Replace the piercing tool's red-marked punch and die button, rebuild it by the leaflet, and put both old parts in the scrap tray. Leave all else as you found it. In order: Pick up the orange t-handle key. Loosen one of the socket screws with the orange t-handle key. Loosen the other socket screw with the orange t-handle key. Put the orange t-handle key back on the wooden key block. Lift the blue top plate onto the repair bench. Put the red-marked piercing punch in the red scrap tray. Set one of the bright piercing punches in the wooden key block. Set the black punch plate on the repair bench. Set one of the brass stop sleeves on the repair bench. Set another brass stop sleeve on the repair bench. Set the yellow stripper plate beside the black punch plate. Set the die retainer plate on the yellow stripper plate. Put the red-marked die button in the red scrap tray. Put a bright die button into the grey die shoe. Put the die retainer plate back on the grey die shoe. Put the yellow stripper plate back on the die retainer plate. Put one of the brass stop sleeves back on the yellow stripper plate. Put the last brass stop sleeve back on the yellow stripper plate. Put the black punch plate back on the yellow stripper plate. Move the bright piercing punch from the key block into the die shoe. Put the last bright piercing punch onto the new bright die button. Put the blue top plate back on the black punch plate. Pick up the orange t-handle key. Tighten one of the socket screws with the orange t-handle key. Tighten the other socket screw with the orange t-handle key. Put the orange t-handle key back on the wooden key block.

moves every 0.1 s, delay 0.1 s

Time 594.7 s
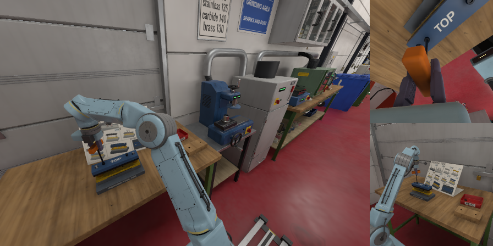C528 R404591356500600500600500506021e481545328

R500500498500523500500
R499500496500535500500
R499500496500545500500
R498500496500550500500
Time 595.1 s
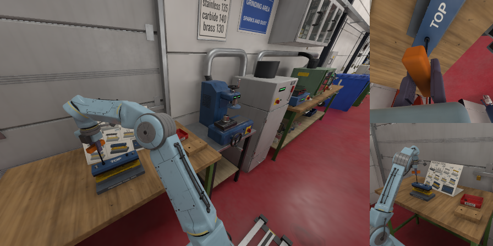C528 R404591355500600500594500465021e480544326

R497500496500550500500
R496500496500550500500
R496500497500550500500
R496500498500550501500
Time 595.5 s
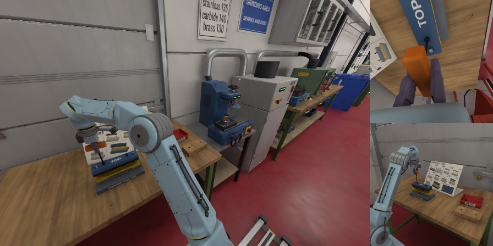C528 R403591353500600500544500410021e478543322

R495500499500552501500
R495500500499552500500
R495500501499553500500e492504498
R495500502500553501500
